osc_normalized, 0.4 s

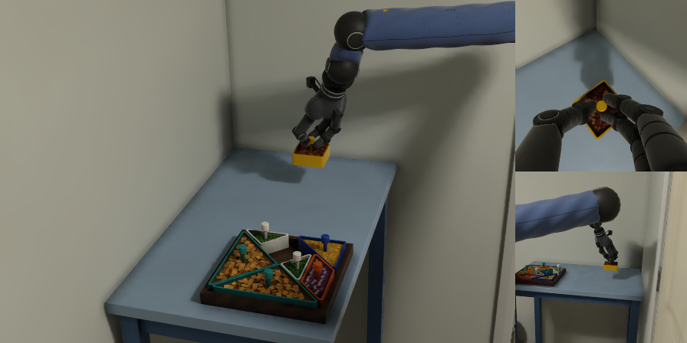R 882 -684 141, 39 -31 -87, -61 -80 1, 6, tips 0 -18 176, 15 12 178, -15 10 177. Base. Camera 314 1020 931, 35 -83 -44, -93 -37 -4

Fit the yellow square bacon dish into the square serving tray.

[-0.099, 0.574, 0.046, 0.012, 0.007, 0.299, 1.00, 0.000, 0.000, 0.000, 0.000, 0.000, 0.000, 0.000, 0.000, 0.000, 0.000, 0.000, 0.000]
